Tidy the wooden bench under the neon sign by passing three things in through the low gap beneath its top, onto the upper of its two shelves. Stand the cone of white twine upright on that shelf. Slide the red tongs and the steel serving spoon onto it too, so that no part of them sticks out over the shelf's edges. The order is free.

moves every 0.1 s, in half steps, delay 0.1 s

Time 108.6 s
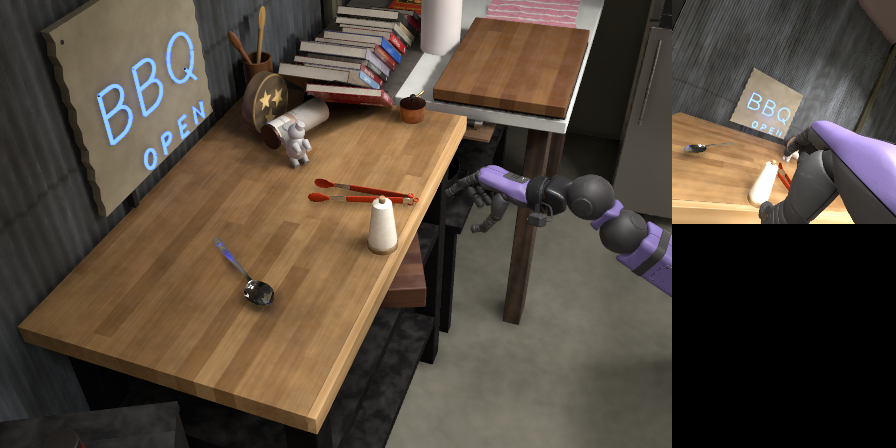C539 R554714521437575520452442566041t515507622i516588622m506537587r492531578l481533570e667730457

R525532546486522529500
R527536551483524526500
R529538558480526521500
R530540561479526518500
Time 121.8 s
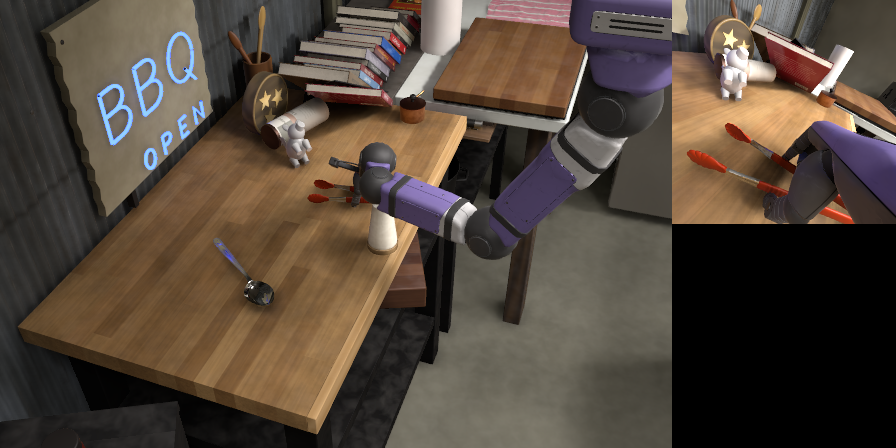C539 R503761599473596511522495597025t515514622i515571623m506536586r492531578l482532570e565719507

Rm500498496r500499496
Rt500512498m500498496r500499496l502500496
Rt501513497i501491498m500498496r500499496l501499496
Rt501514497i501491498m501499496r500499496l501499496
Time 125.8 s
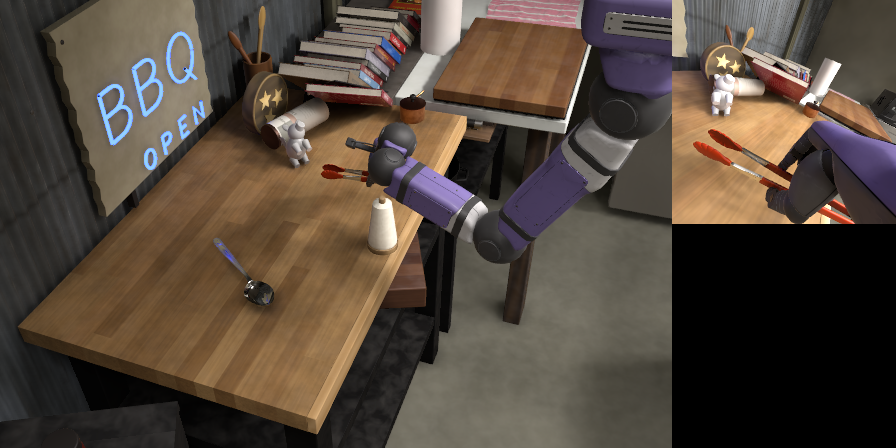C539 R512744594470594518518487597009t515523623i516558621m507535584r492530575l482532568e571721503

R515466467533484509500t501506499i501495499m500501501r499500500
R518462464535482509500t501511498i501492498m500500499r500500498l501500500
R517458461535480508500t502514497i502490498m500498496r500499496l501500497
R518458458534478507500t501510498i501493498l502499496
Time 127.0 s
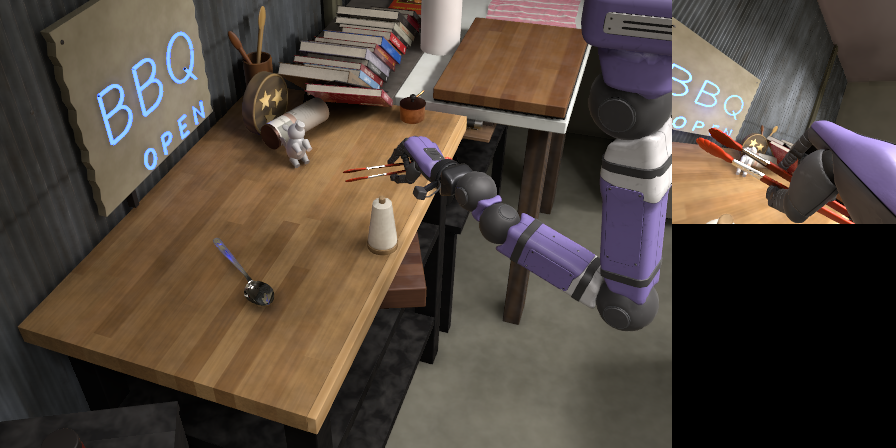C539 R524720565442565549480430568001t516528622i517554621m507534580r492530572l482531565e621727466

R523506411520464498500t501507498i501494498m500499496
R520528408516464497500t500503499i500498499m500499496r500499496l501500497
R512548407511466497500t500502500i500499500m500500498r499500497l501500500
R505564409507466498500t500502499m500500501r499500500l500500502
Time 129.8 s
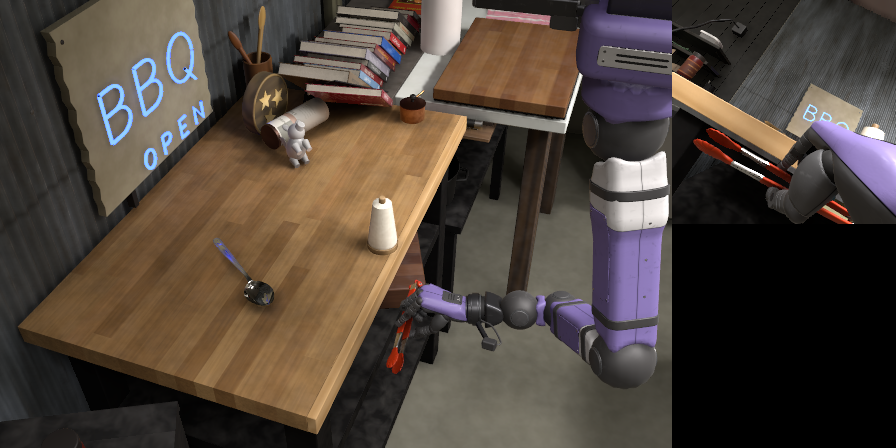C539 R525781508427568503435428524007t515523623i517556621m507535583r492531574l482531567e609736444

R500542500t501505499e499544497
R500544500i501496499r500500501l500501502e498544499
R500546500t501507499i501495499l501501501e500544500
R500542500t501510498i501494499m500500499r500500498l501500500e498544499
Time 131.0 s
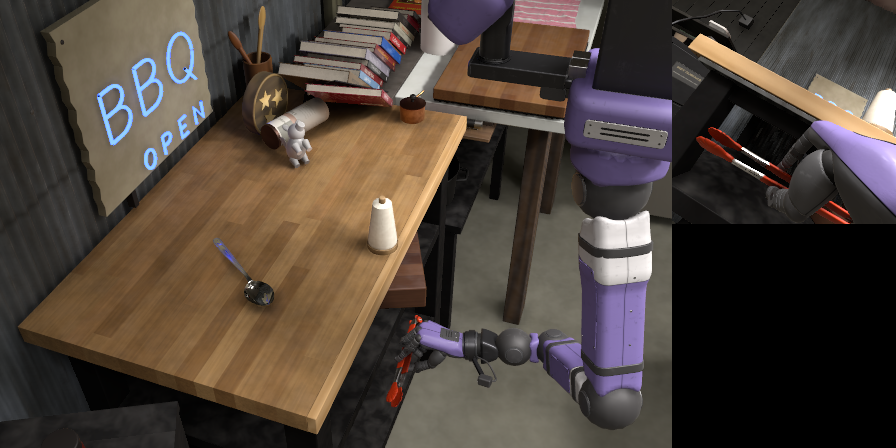C539 R525808508427568503435428524005t515524623i517555621m507534582r491530573l482531566e608762444

R500542500t500505499e500544500
R500544500t500505499i500498499r500500501l501501502e500544500
R500542500m500500501e500544500
R500536500t500505499e499542496
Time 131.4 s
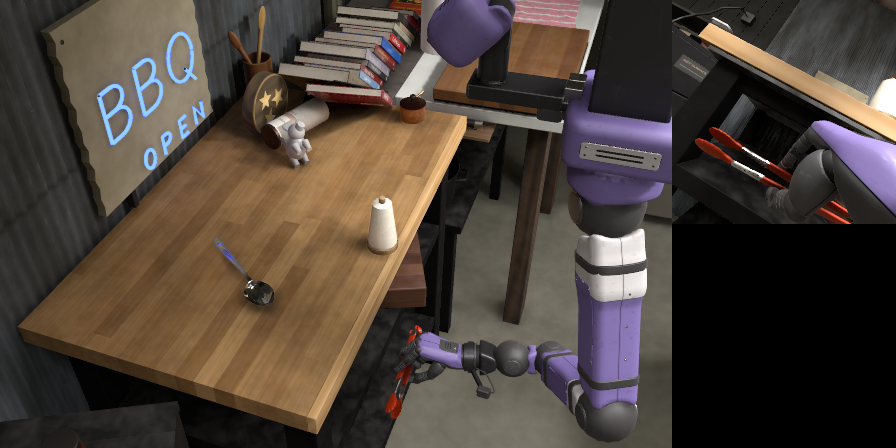C539 R525817508427568503435428524008t515523623i516557621m507535583r492530575l482532567e609771444

R500526500t501508498i501494499m500500501e500536494
R500514500t501514497i501491498m500500499r500500498l500500499e501522496
Rt502517495i502488496m500498496r500499496l501499496
Rt501512497i502490497r500499496
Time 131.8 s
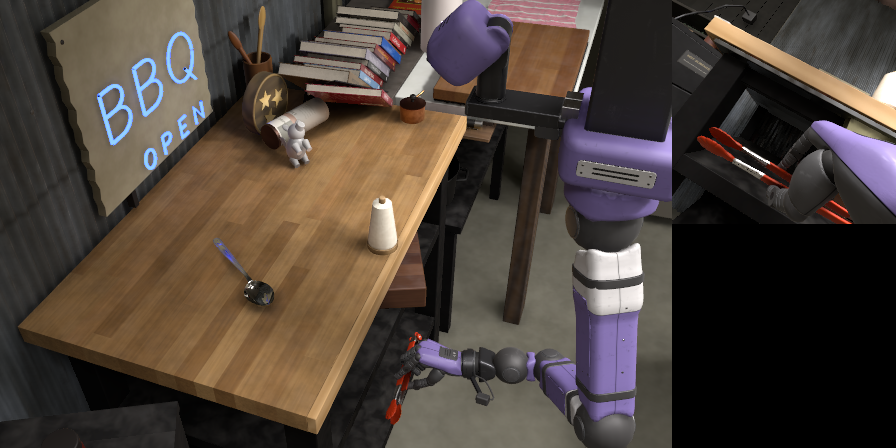C539 R525820508427568503435428524001t516529622i517554620m507534582r492530574l482531566e609776443

Rt501506498i501495498m500499496r500499496l502500496
Rt500503499i500498499m500499496r500499496l501500497
Rt500502499i500498499m500500497r500500497l501500499
R497500501t500502499i500498499m500501500r500501499l500500502
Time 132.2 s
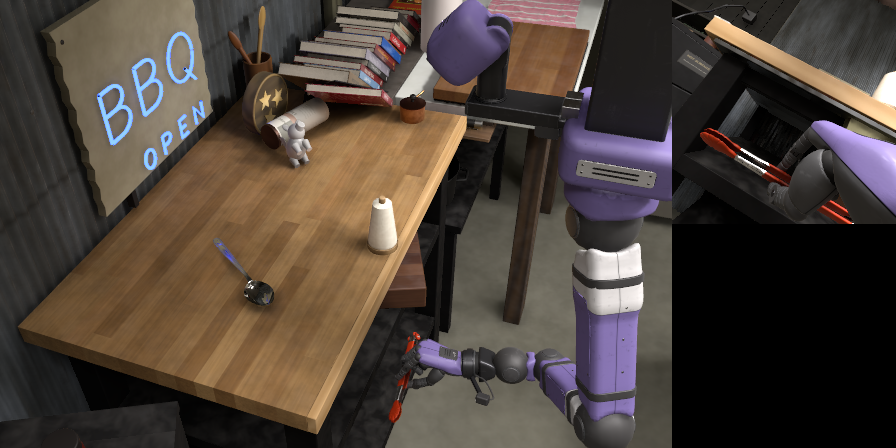C539 R525820508427568503435428524002t516527622i517555620m507533577r492529570l483531561e609776443

R487502506501500504500t500505499i500496499m500501502r500501501l500501503
R472504514499498508500t501511497i501493498m500500501r499500500
R451508528500498513500t502515496i502490497m500499497r500500496l501500498
R429510536502498513500t501511497i501492497m500499496r500499496l501500496
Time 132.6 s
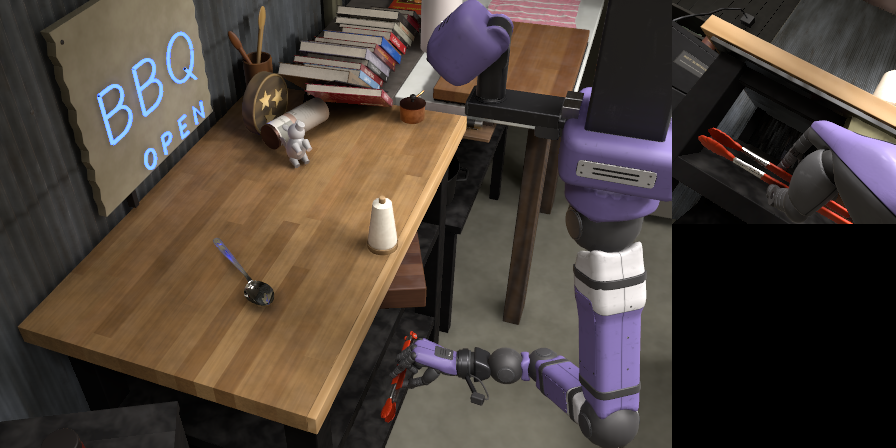C539 R519821511423564502438425524000t516529621i517554620m507533578r492530570l483531563e614778450

R411512540501498511500t501506499i501495499m500499496r500499496
R398512540501498509500t500503499i500497499m500500498r500500497l501500500
R390512539t500502499i500498499m500501501r500501500l501500502
R389512537t500502499m500501504r500501502l500500504
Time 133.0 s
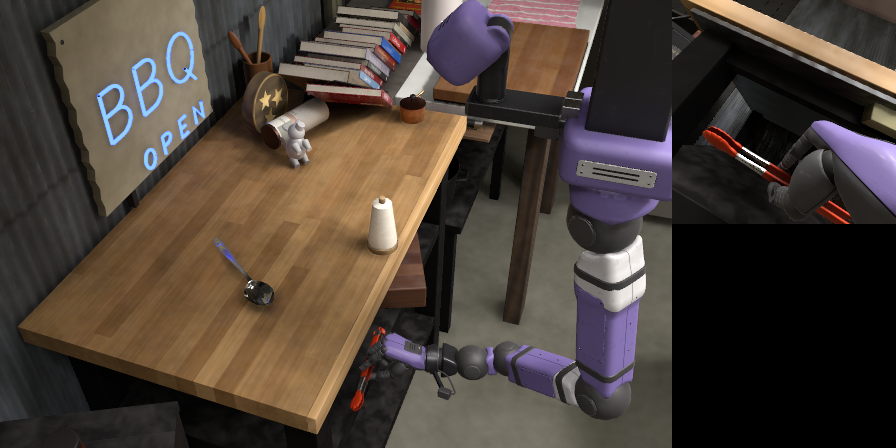C539 R499823518419559502443421522002t516527622i517554621m507533574r492529568l483531560e613783469

R389514537498502499500i501498499m500501505r499501503l500500505
R391516537499502497500t500504499i500498499m500501505r499500503l500500505
R389516541497502495500t500504499m500501504r499500503l500501504
R393520543497502491500m500501504r500500502l500501504
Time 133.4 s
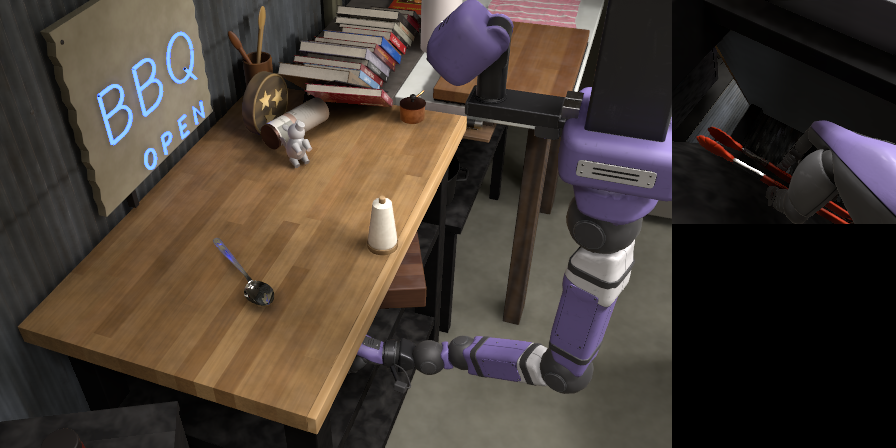C539 R476826526420559502443422524006t516524622i517555621m507534580r491530573l482531565e598784485

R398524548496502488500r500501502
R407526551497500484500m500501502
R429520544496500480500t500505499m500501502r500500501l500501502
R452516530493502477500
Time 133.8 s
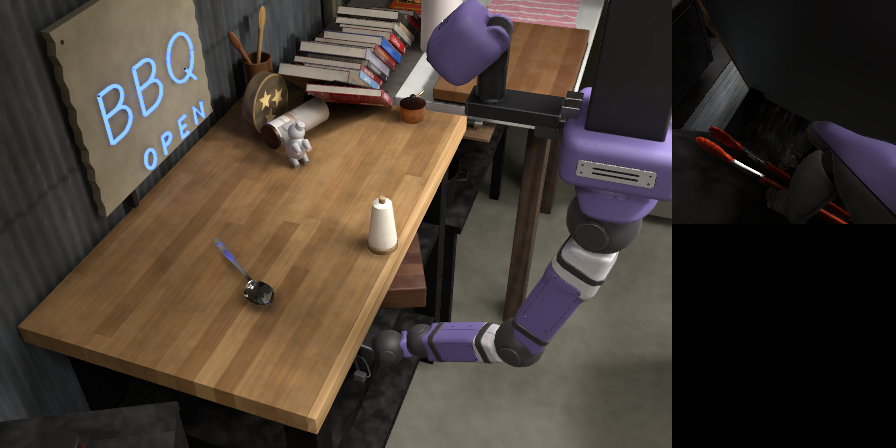C539 R457830535426567500435428526007t515523622i517556621m507535584r491531576l482532567e578779498

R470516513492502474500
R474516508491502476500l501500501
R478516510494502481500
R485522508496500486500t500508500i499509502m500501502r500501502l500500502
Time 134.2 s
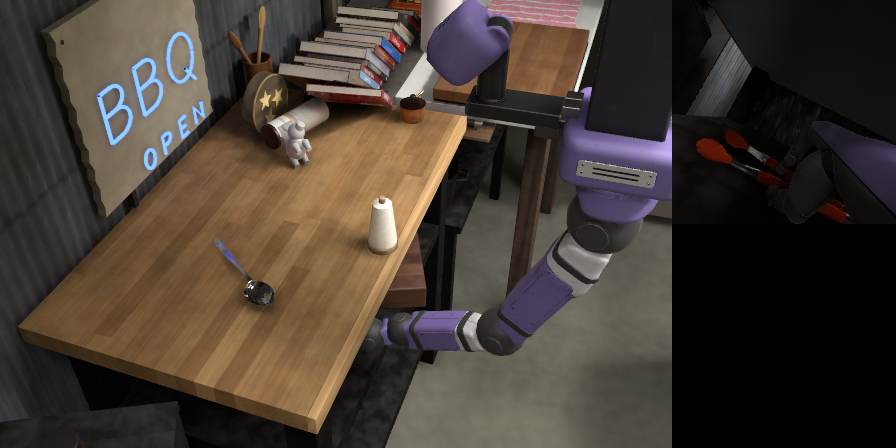C539 R452834538437578497425441531002t516527621i517553620m507536584r492531576l482532568e572777501

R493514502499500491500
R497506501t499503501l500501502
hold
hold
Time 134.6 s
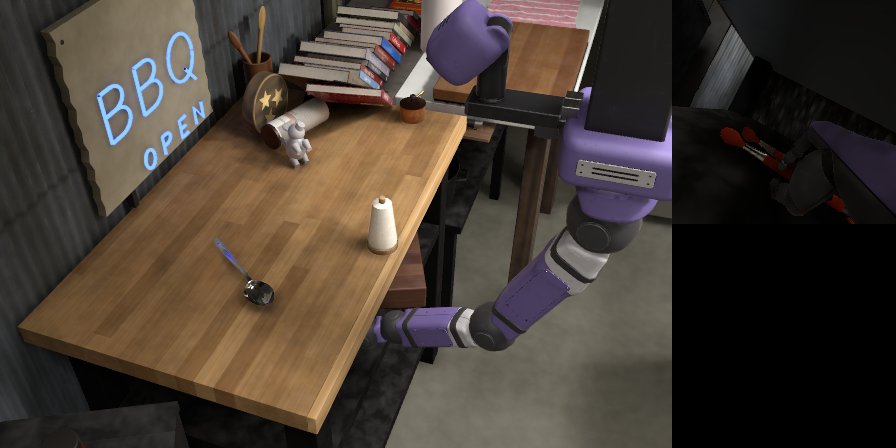C539 R451836538440580496423444531000t515535621i516563622m507536586r492532578l482532570e570776502

hold
R500500500t499489501i499507501
R500498500t499478501i499515501
R500496500t499465500i499523500
R503498499t500463498i500520499
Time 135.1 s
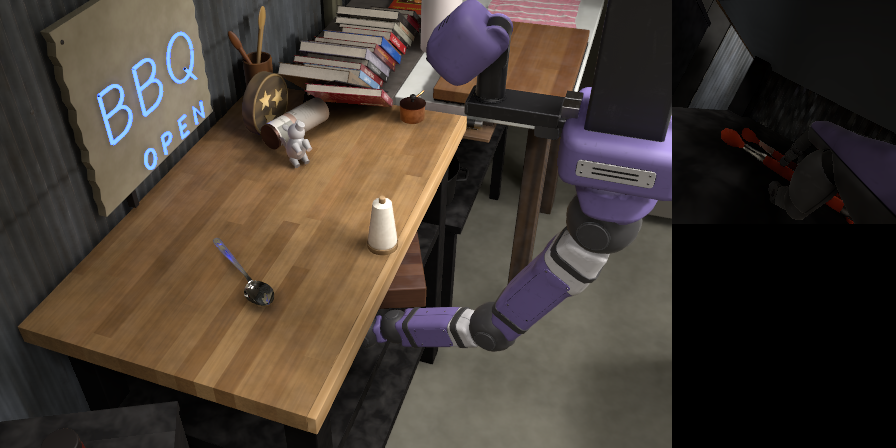C539 R451834538440580497423444531018t516524622i515578623m507537586r492532578l482533570e570776501

R505502497t499464496
R508508494t499468495i500504499
R511508493t499472496
R511510493
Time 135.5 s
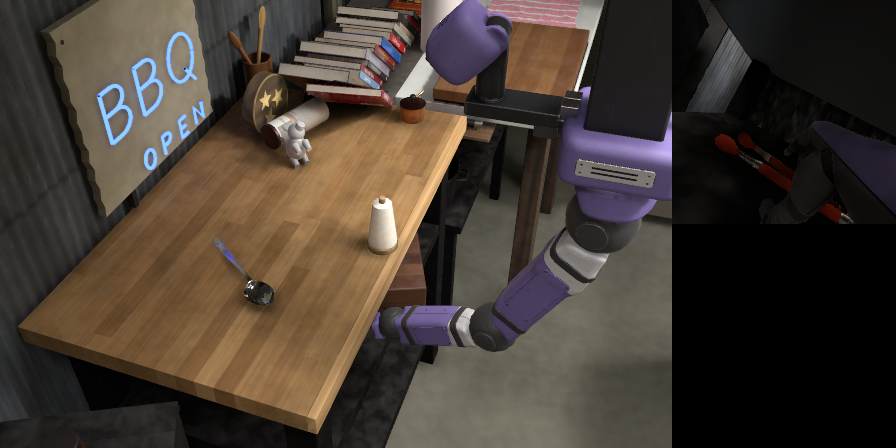C539 R450832539440580497424443531042t517506620i515589622m507537586r492532578l482533570e571776501

R511512493t496478496
R511512493t498479496
R511510493t495485497
R511510493t499486498
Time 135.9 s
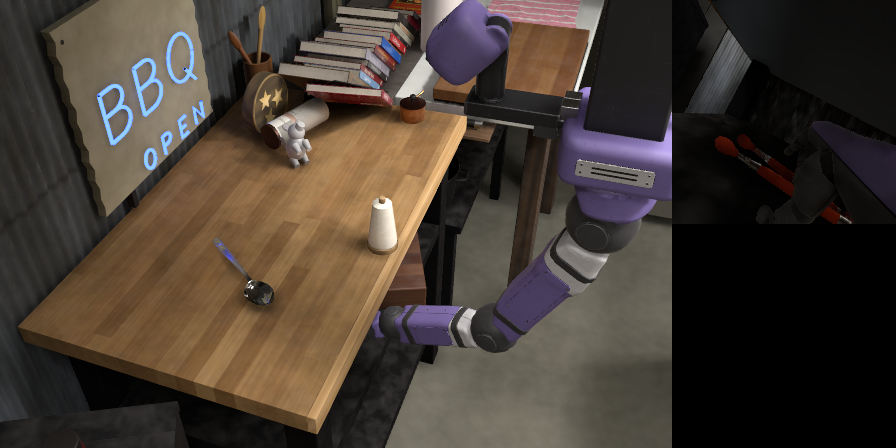C539 R450831539440580497423444531047t517501620i515589622m507537586r492532578l482533570e572776501

R508508494t497492498
R508506496t501490499
R508504496t500493499
R505502497t502492499
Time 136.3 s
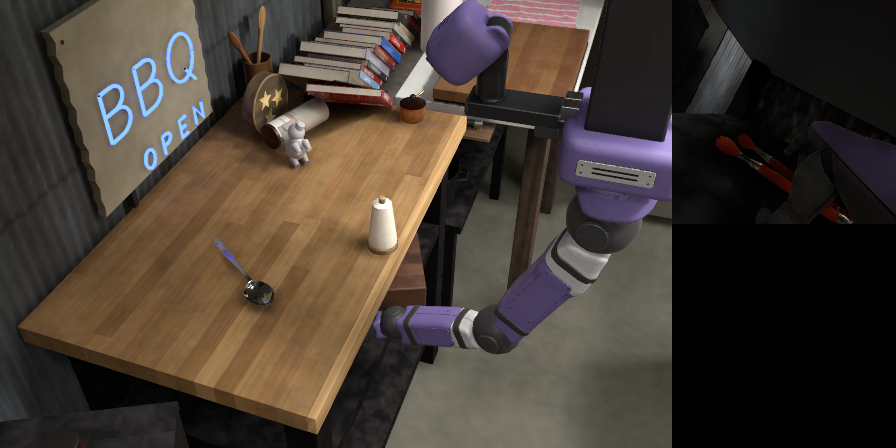C539 R451831538440580496423444531049t517499619i515589622m507537586r492532578l482533570e572777500

R505500497501500503500t502494498
R508498496504500508500t502495499
R510498495506500515500
R513494494506500519500
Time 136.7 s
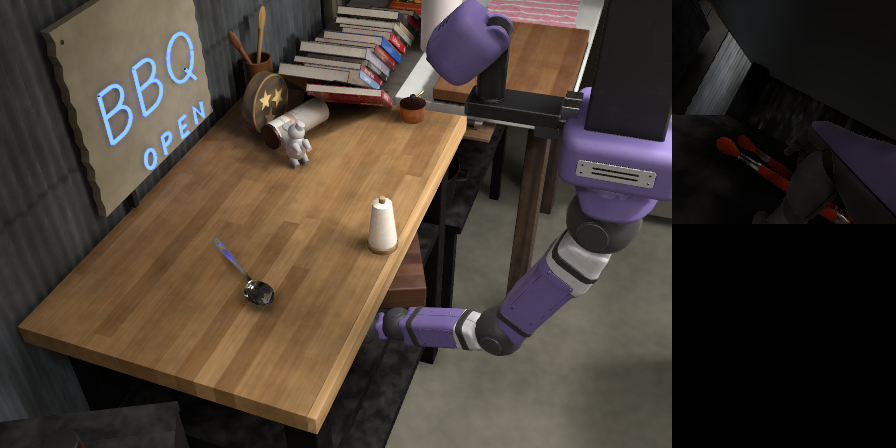C539 R452831538437577498426440530052t519495618i515589622m507537586r492532578l482533570e574777500

R525488489508500520500
R537480483509502518500t499498499
R550474477510504514500t496508502
R552472475510504509500t496512503
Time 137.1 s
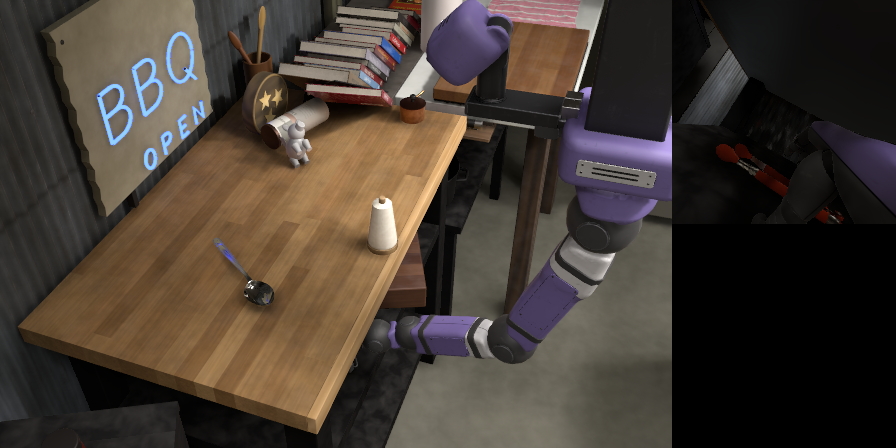C539 R458827535428569504434430527052t518495619i515589622m507537586r492532578l482533570e582781494

R544478481506504506500t497511503
R531484489504504506500
R515490494
R503496497
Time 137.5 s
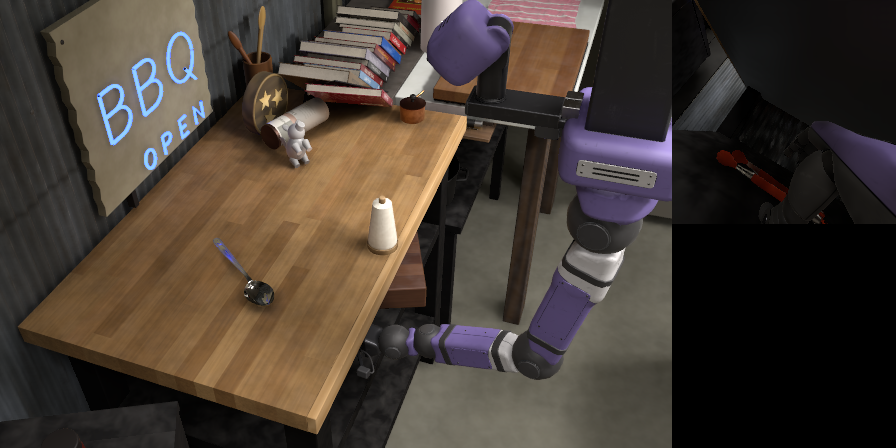C539 R465823532426566508437427526041t515506622i515589622m507537586r492532578l482533570e591783489

hold
hold
hold
hold
hold
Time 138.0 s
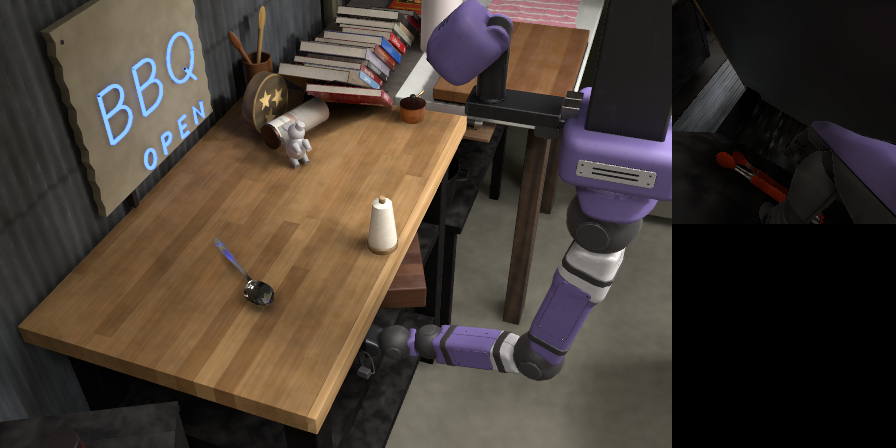C539 R465823532426566508437427526041t515506622i515589622m507537586r492532578l482533570e591783489

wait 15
Rt502501501i500502500m500500501
Rt524514502i502514497m499506512r499501503l500500501
Rt549538492i505532488m497538534r497516526l498505512
Rt552561474i508542476m497585528r493560539l489528529
Rt526573458i509534475m499598499r492596516l480566524
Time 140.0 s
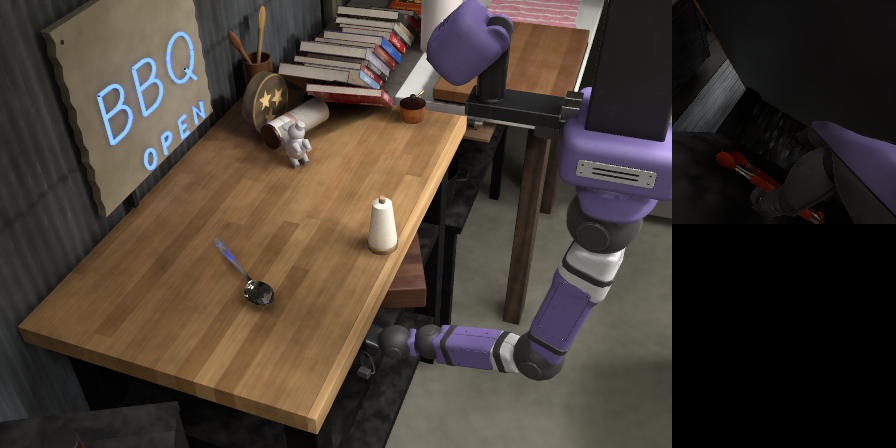C539 R465823532426566508437427526041t554530620i518613615m504559614r490540597l480536579e591783489

Rt494561460i507518483m501567482r495588487l478575500
Rt479538476i504507492r498550476l488556482
Rt490513491i501502498l495523484
Rt494504498i499491508m500497502r500502498
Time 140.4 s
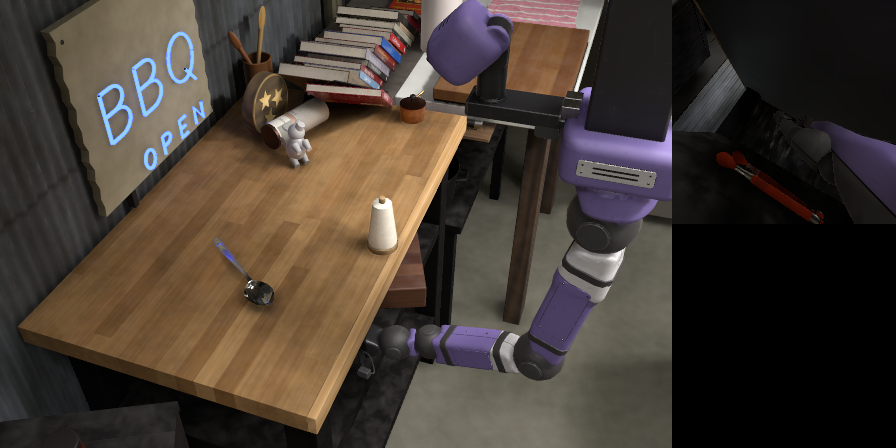C539 R465823532426566508437427526025t561601575i527639593m504643605r483638597l459615587e591783489

Rt501498502i498472517m500481511r501491508l500498502
Rt501497504i497458515m500467513r502469516l504483511
Rt503496504i498462507m501461508r503459514l507474512
Rt503497502m501469501r503463506l507469508
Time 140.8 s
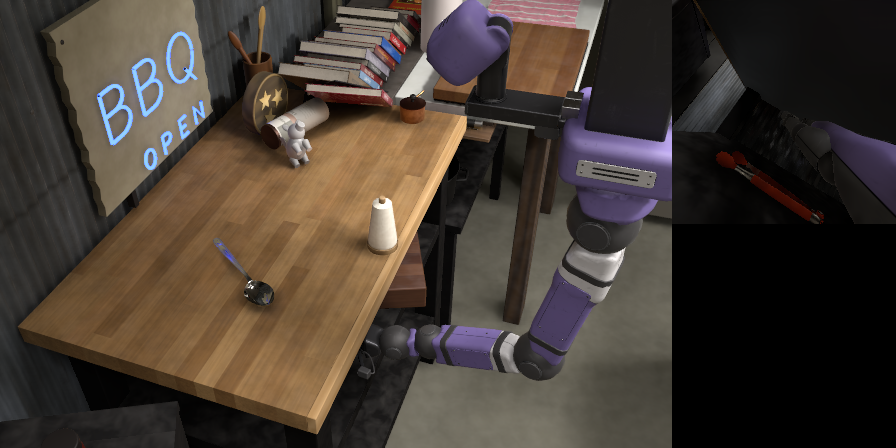C539 R465823532426566508437427526000t561600578i524604611m504617617r484618609l460606593e591783489

Rt502498501i500490499l505478502
Rt503498501r501490499
Rr500495499l501494499
R496502499501500498500
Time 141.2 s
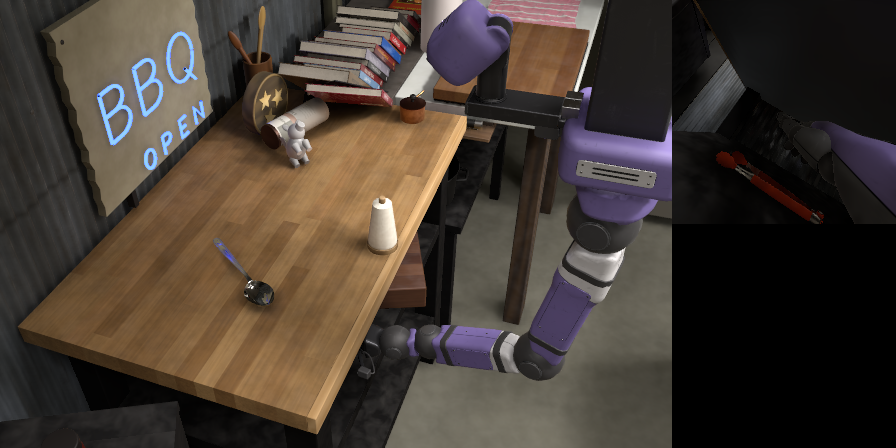C539 R465823532426566508437427526000t564597580i524589610m505593616r487589611l467580597e591783489

R484510497499502496500t501499500l500498499
R466518495501504492500t501499500
R446528492500506487500t500499500
R432534488501508484500
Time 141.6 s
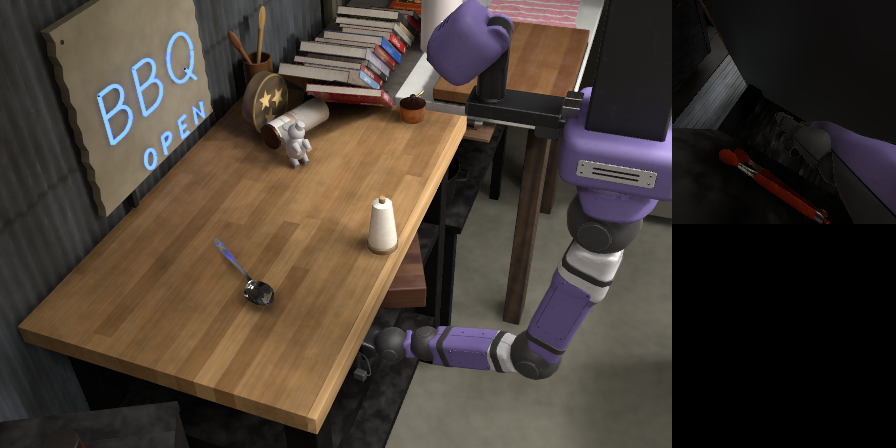C539 R461826531428569509435429527000t565596580i524588610m505593616r486587611l467577596e585782490

R427540486502510482500
R429540487503510480500
R434538489500508481500
R447536493499506483500
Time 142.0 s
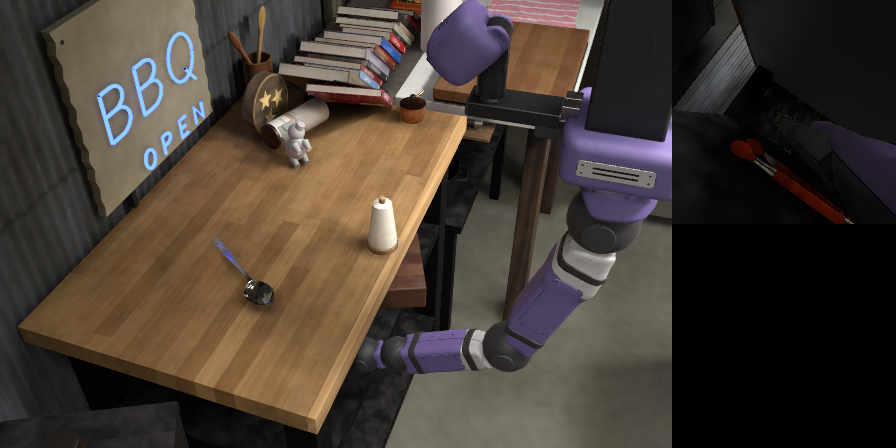C539 R447834529439578514428438531000t564595580i524588610m505593616r486587611l467577596e569777492

R472538497498504487500
R492538499497502489500
R504536499497500491500
R508526496
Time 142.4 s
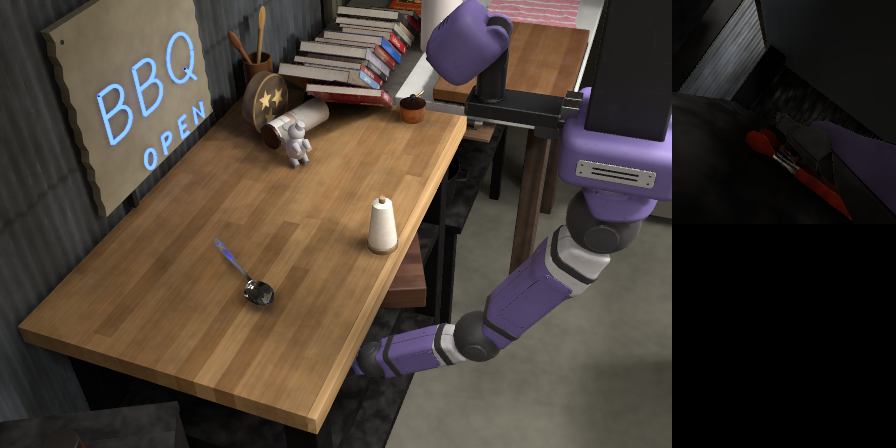C539 R442842528446583514423445533000t565595580i524588610m505593616r486587611l467577596e560772494

R516518490
R526508485l500499500
R529504482l500498500
R527500484
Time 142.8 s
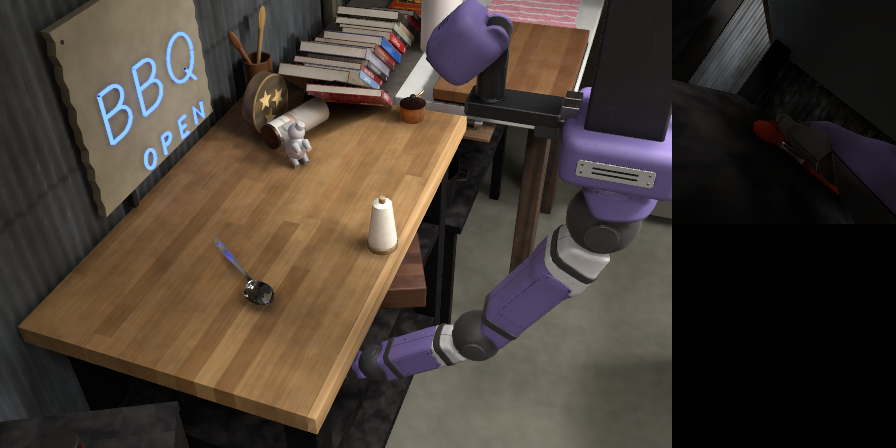C539 R445845526448584513422446533000t565595580i524588610m505593616r486587611l467578596e564775492

R522498484501500503500
R521492486501500504500l501499500
R513476492504500508500
R507458498504500512500
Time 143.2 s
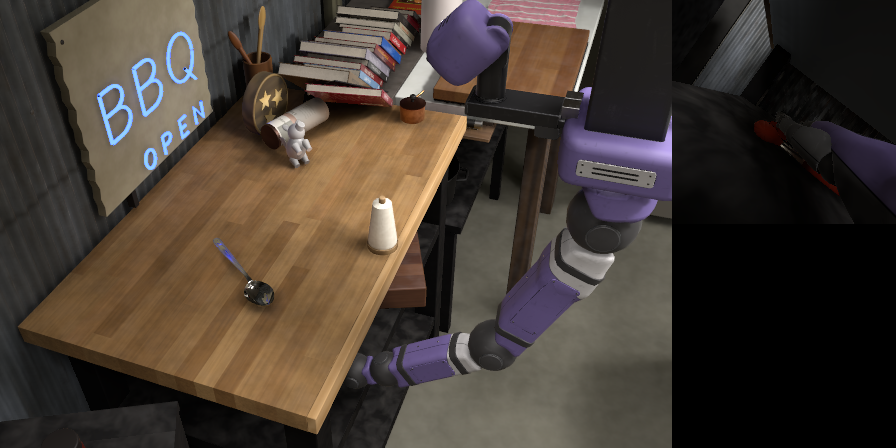C539 R450844523446583514423445533000t565595580i524588610m505593616r486587611l467576596e571778490

R507450504504500514500
R523450512503496516500
R550450521501492517500l499501500
R571452528498490518500
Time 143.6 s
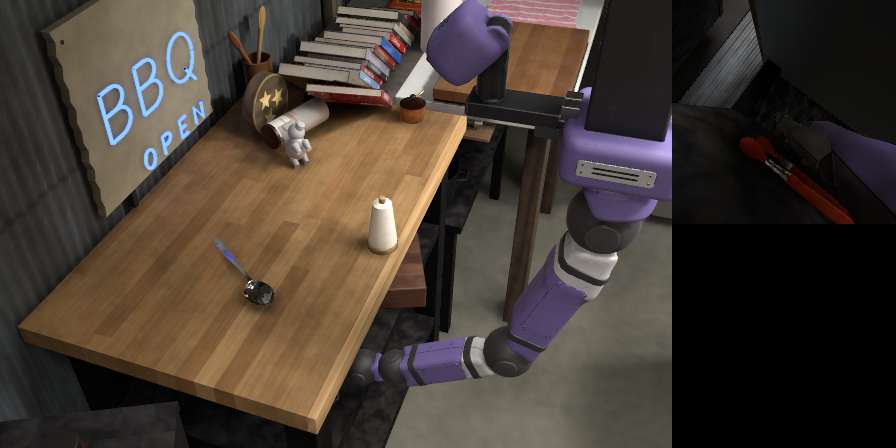C539 R453834524438577515429437530000t565595580i524588610m505593616r486587611l468576596e581781488

R577454528497490520500
R568458523498490518500
R549468516497492514500
R532480513499494510500
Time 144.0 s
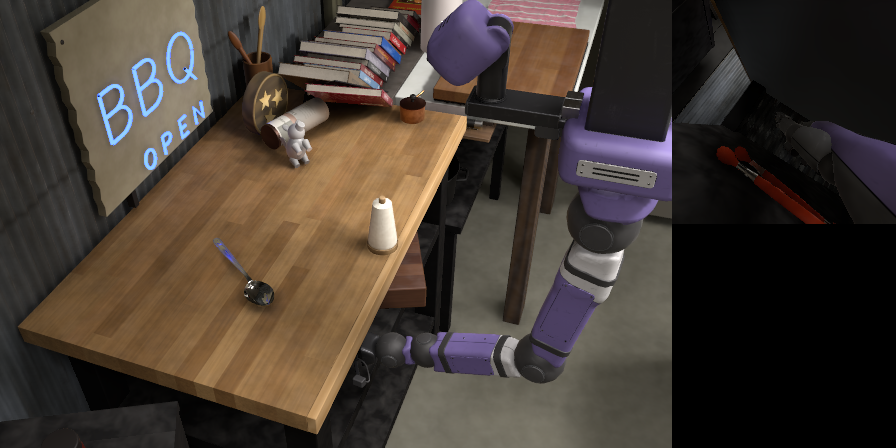C539 R467824530428569509435429526000t565595580i524588610m505593616r486587611l467577596e594784487

hold
R503498503
hold
R500500500
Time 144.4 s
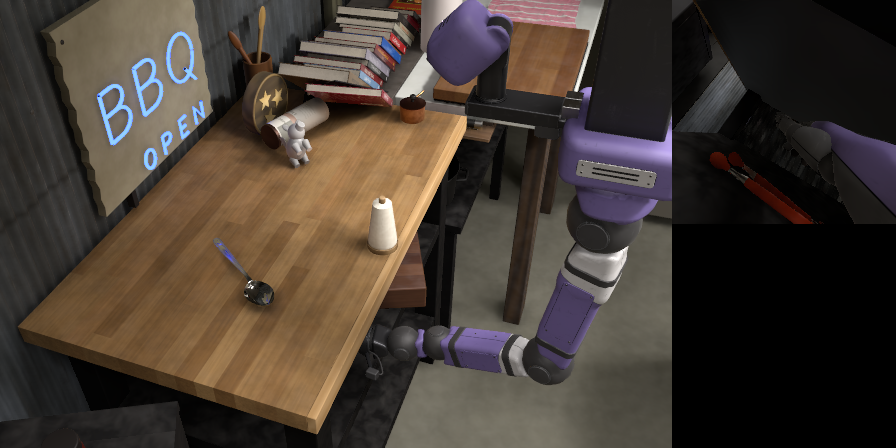C539 R469822531426566508437427525000t565595580i524588610m505593616r486587611l467577596e595784486

hold
Rt505495503i500502502
Rt512472518i499507507m499503502r500502502l500501501
Rt501441536i498512509m499507505r500508507l502507504
Rt468419538i498514505m499507505r501514508l503517504
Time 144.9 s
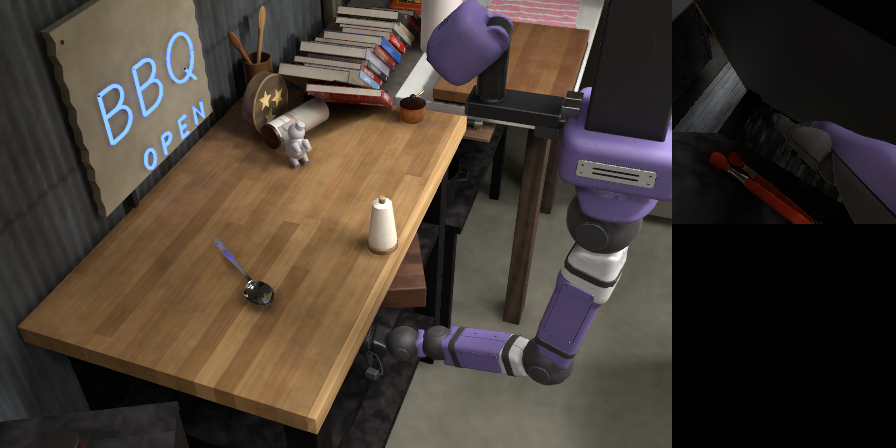C539 R469822531426567508437427525001t573579592i523594615m505595617r486589612l467578597e595784486

Rt442423523i498505503m500508504r501513505l503523500
Rt450453507i499500501r501510502l503518497
Rt473477497i500500501r501504501l502507498
Rr500502500
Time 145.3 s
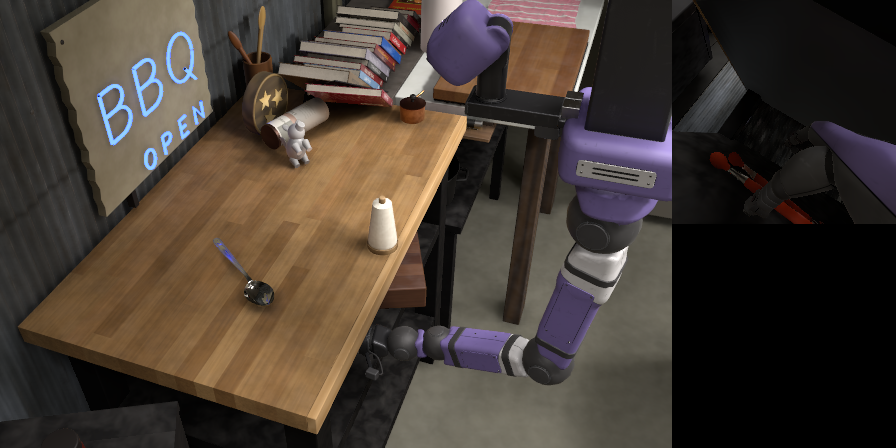C539 R469823531426567508437427525093t520495624i521602620m504604622r487605620l471602598e595784486

hold
Rt496498499 B493500500
Rt499499500 B480500500
B464500500
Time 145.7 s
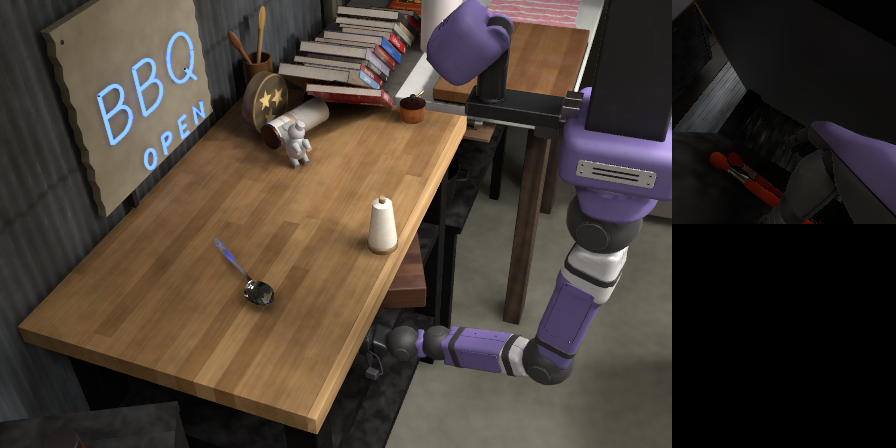C539 R470822531426566508437426525093t514490622i521603619m504605623r487606620l471602598e597784485

B450500500
B443500500
B442500500
B448500499
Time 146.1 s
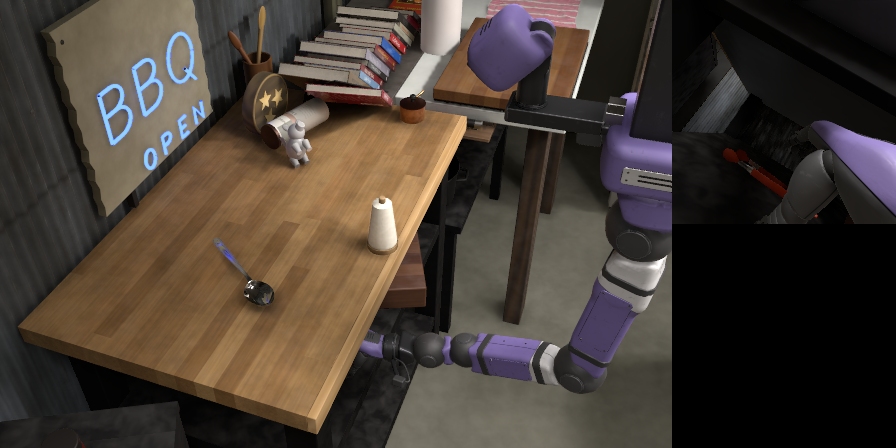C539 R490823523426567508437427525093t515490622i521603619m504605623r487606620l472602598e617784477

B460500499
B477500500
hold
hold
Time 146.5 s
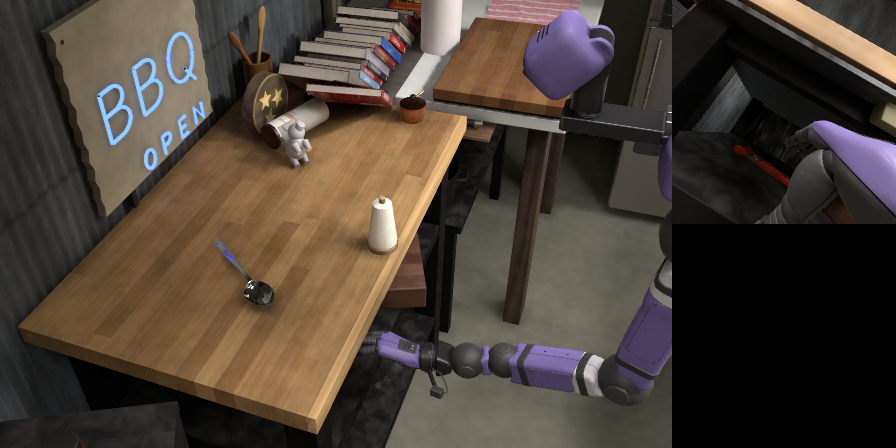C539 R504823517426567508437427525093t515490622i521603619m504605623r487606620l472602598e628784473

hold
hold
hold
hold
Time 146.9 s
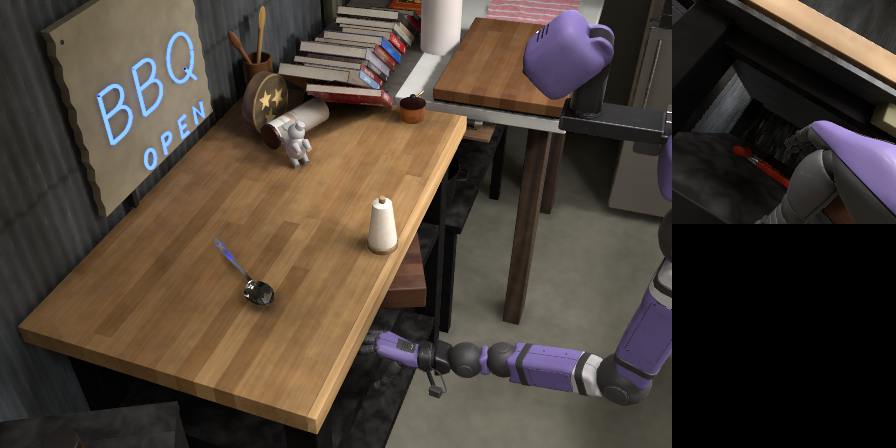C539 R502823518426567508437427525093t515490622i521603619m504605623r487606620l472602598e628784473

hold
hold
R512492502497502503500t500505500i500496501m500494500r500495500l500497502
R527482502492506506500
R551468504485510508500t500504500
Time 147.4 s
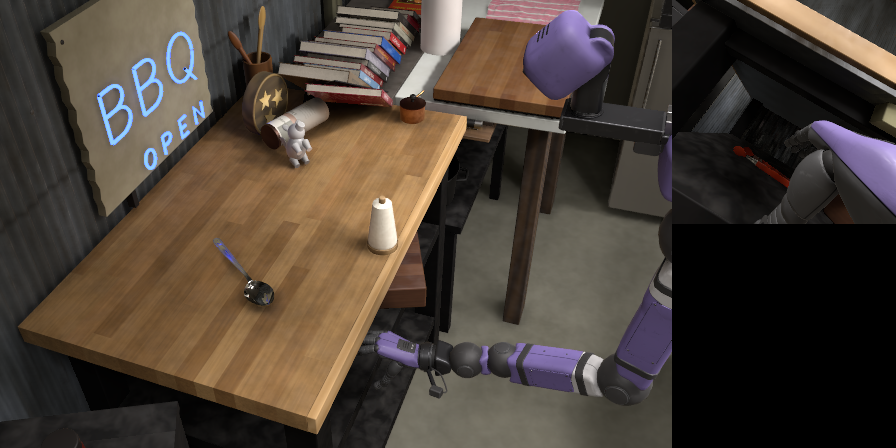C539 R504821518425566508438426527093t515493622i521601620m504602623r487603620l472600599e630784472

R570456506480514510500t500502499r500498499l500498501
R583444509477518511500r500499500
R589438511475520511500t500501500i500499500
R590432515473522510500i500498501
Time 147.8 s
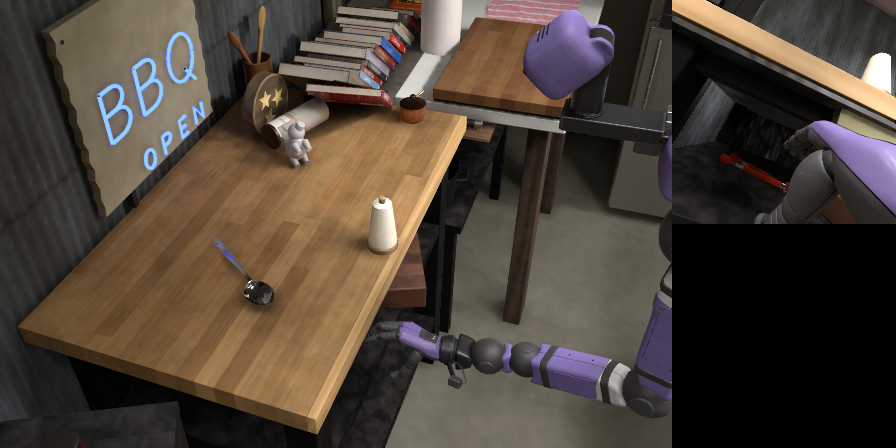C539 R518812520421562506447427543088t515496621i521599620m504599623r487600619l472597601e644784462

R586428520472522508500
R578422526472522508500
R568418531472524508500i500501500
R553412539473524506500
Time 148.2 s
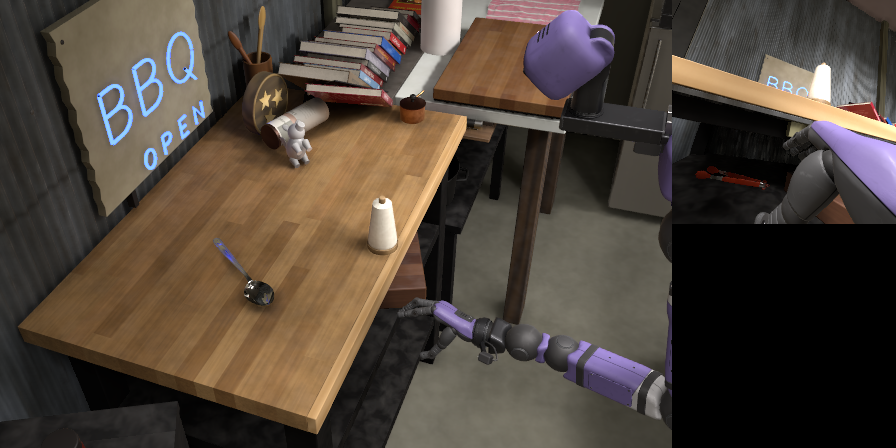C539 R535797524419558507459435564086t515497622i521597621m504599623r487600620l472597601e653781451

R539406547473524506500
R526402555473522504500
R515402558473522504500
R505402561473522504500
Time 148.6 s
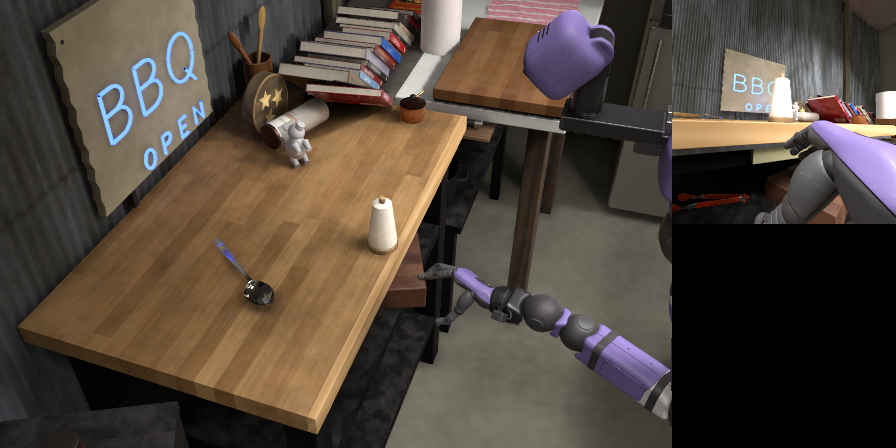C539 R543778534418557509473449581087t515497622i521598621m504599623r487600620l472597601e650782452

R496404562473520506500
R486406563473518506500
R477408564473518504500
R470416558475516504500
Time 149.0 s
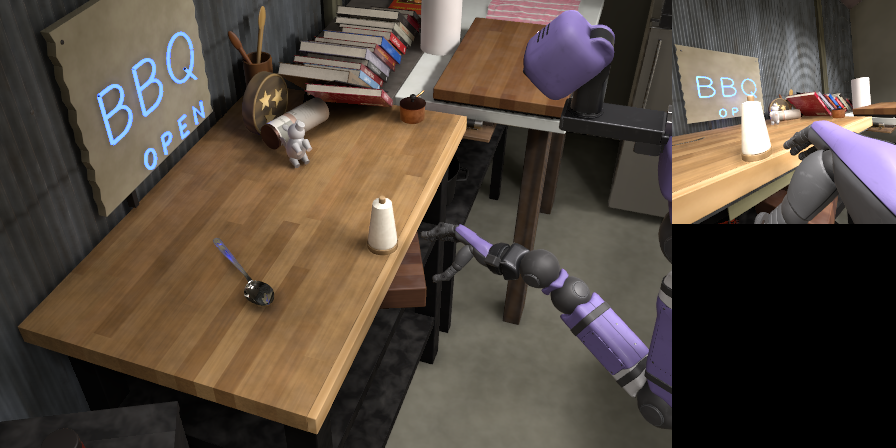C539 R541758546417556509486465593087t515497622i521598621m504599623r487600620l472597601e636784468

R469426549478514503500
R474446534484510503500
R480462523489506503500
R489484509
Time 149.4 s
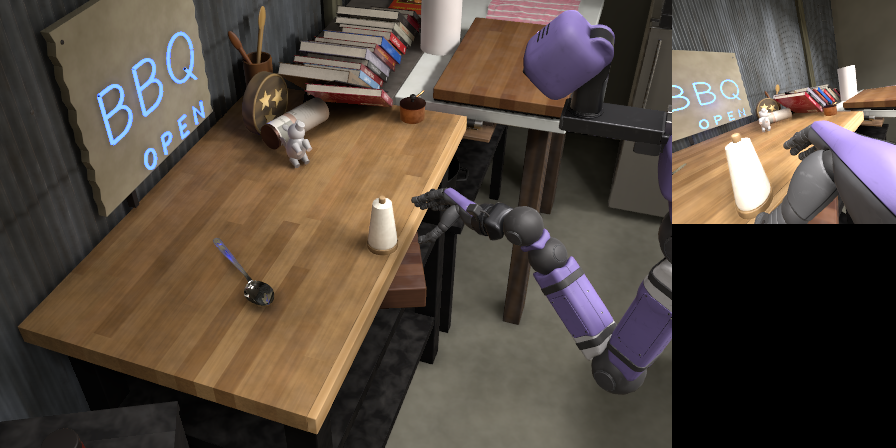C539 R535744555416554508496478598087t515497622i521598621m504599623r487600620l472597601e624782482

R496494505
hold
hold
hold
